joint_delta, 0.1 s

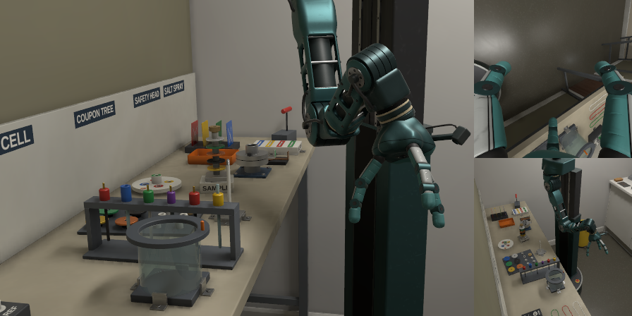R joints -84 18 109 29 -115 71, 98 461 131, 19 48 -86, 90 27 35, 148, tips 0 -83 153, 71 41 153, -71 41 153. Torso joints 760. Base. Camera 557 1210 423, -23 -95 -23, -97 25 -3

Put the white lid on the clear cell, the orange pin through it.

R552475557539524521479t500511500i490494500m510494500 B500500500
